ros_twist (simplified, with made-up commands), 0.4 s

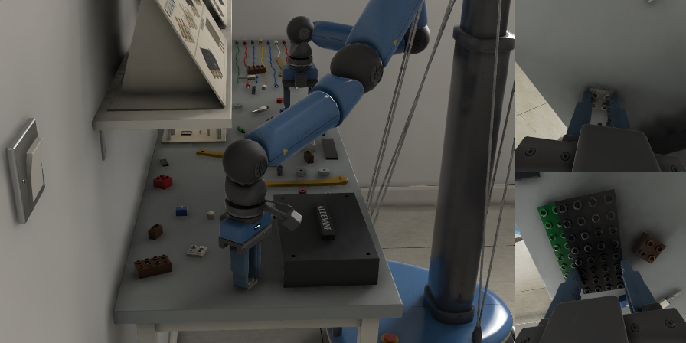R 312 -182 824, 0 0 -100, 100 0 0, 56. L 485 612 800, 0 0 -100, -59 -81 0, 24. Base. Camera 509 1688 1505, -4 -91 -42, -100 4 -1

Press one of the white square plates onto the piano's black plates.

right_twist: {linear: {x: 0.000, y: 0.000, z: 0.002}, angular: {x: 0.00, y: 0.00, z: 0.00}}
right_gripper: {position: 0.071}
left_twist: {linear: {x: -0.003, y: -0.008, z: 0.037}, angular: {x: 0.00, y: -0.12, z: -0.07}}
left_gripper: {position: 0.014}
cmd_vel: {linear: {x: 0.000, y: 0.000}, angular: {z: 0.000}}
